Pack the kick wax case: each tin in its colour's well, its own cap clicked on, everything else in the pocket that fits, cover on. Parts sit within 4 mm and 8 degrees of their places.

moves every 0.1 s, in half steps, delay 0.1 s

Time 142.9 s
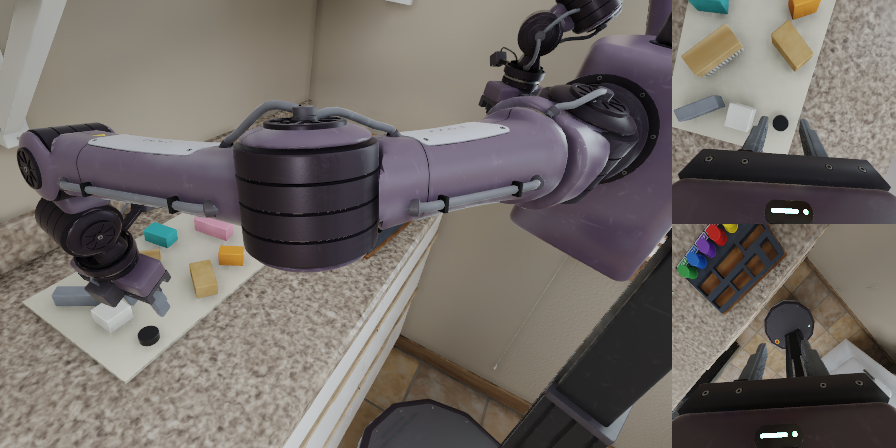C536 R591575431500600500595500531048e655478467 L441626353509596528595500469044e501535307

hold
hold
L503498501
hold
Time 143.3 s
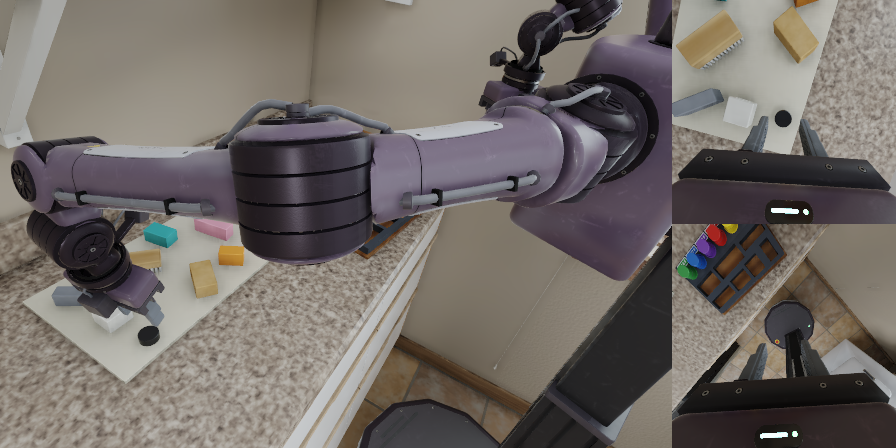C536 R591575431500600500595500531048e655478467 L440629351509596527595500469044e501536308

hold
hold
hold
hold
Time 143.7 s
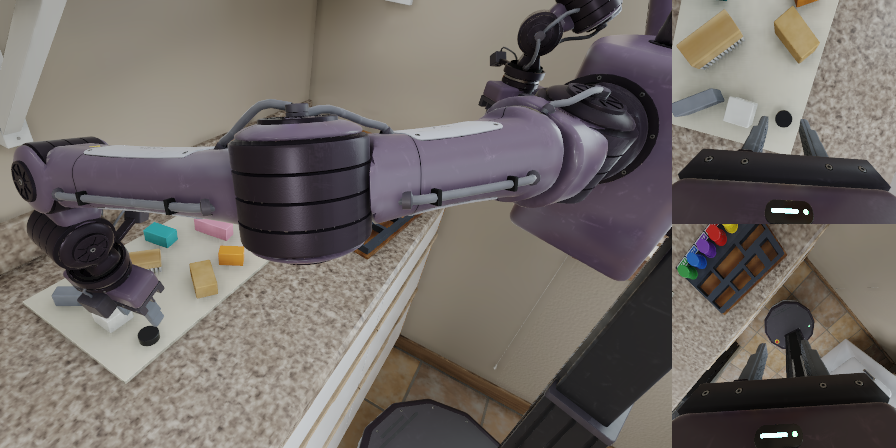C536 R591575431500600500595500531048e655478467 L440629351509596527595500469044e501536308

hold
L507496501
hold
L505496502
hold
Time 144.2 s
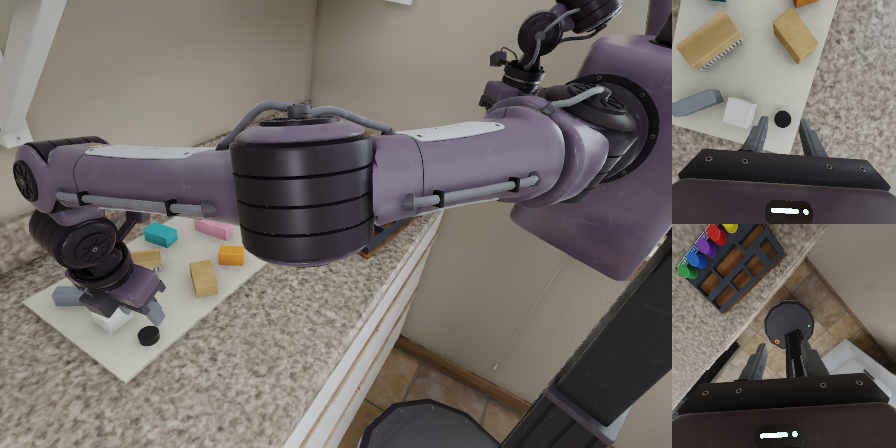C536 R591575431500600500595500531048e655478467 L441629351509596527595500469044e501536307

hold
hold
L504512498
L504528498
L502542499
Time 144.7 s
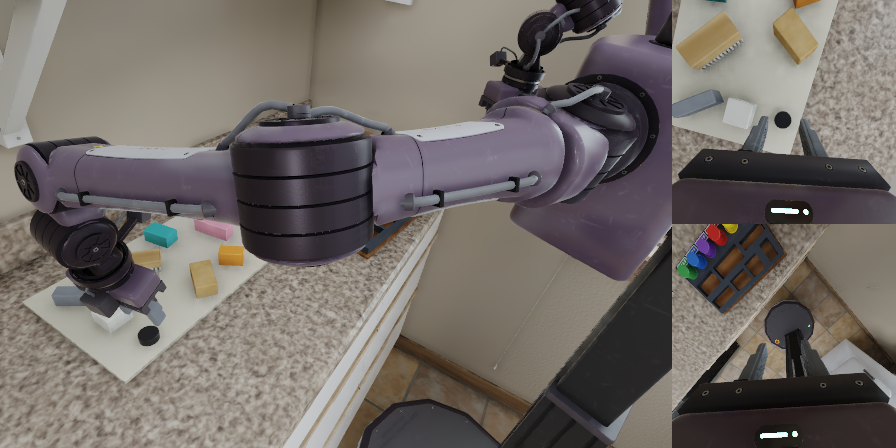C536 R591575431500600500595500531048e655478467 L441630352509596528595500469044e501536308

L503550501
L504544500
L504528500
L504512498
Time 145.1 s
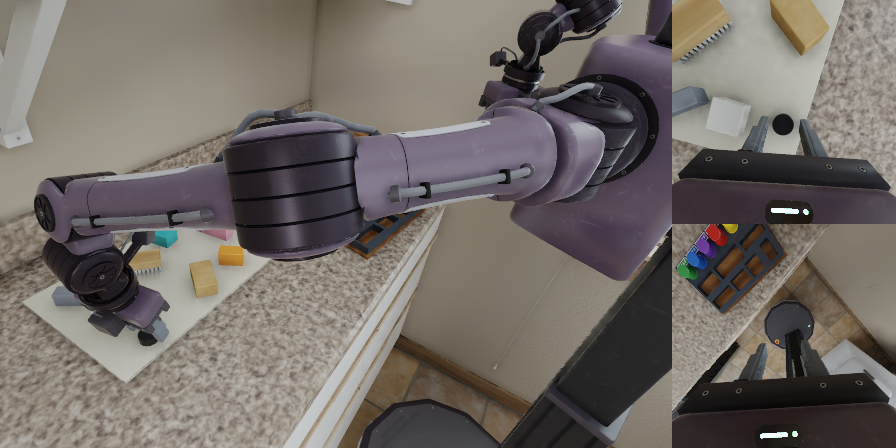C536 R591575431500600500595500531048e655478467 L441640352509596527595500469044e499538311

hold
hold
L503498501500498500460
L503498501500498500460
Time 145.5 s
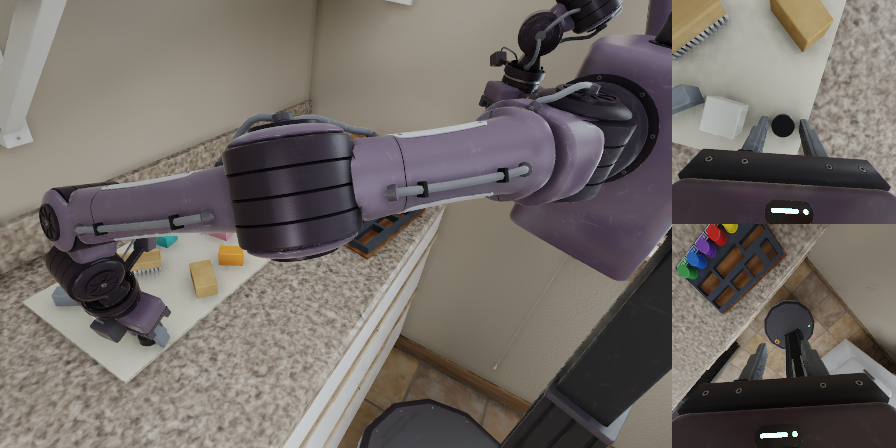C536 R591575431500600500595500531048e655478467 L441642352509596528595500469044e499539311

L502498499500500500460
hold
L504496500500500500464
hold
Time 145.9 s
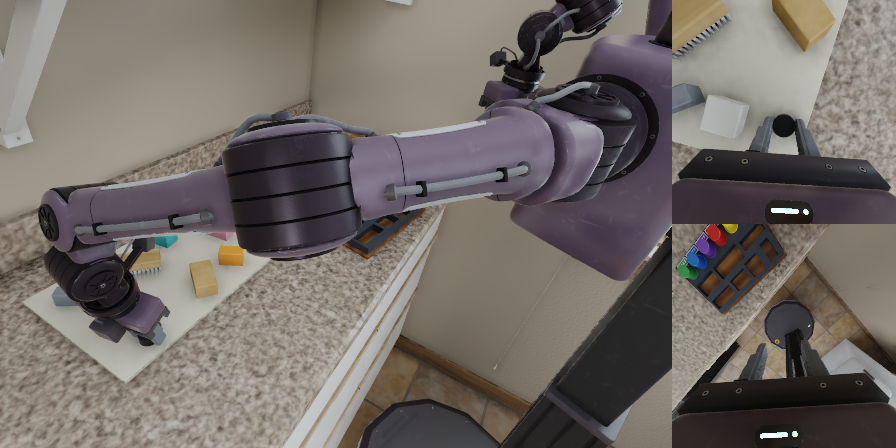C536 R591575431500600500595500531048e655478467 L440642352509596528595500469032e499539312

hold
hold
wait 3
L504476500
L505452502
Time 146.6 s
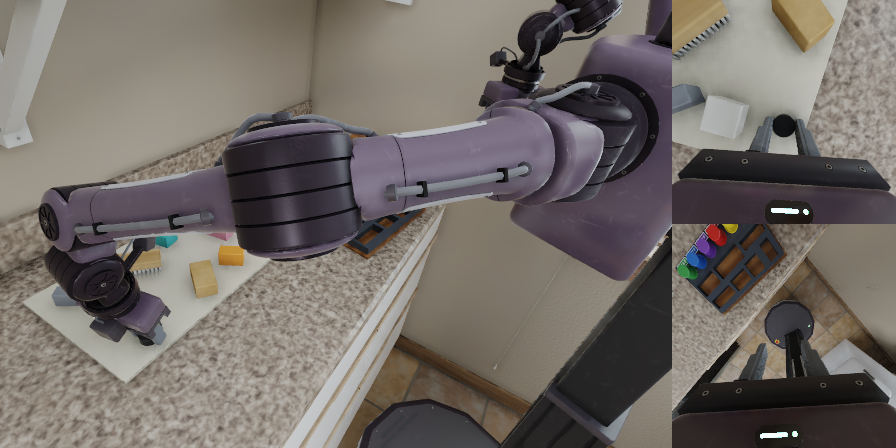C536 R591575431500600500595500531048e655478467 L440642352509596528595500470032e499539312

L515430515500502500500
L530422532500504500500
L548438556500504500500
L562464576500506500500
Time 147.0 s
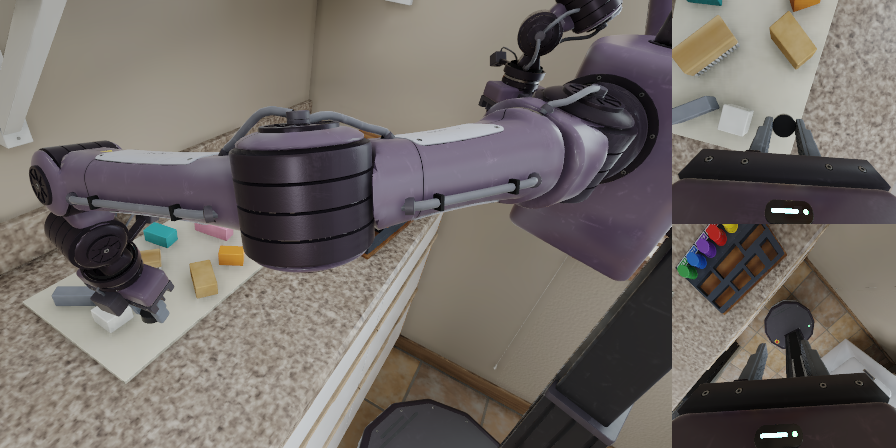C536 R591575431500600500595500531048e655478467 L443629355509596528595500468032e502536306

L567484585500506500500
L568494586502506499500
L568498586502506499500
Re496500500 L570498585500506500500e484490529
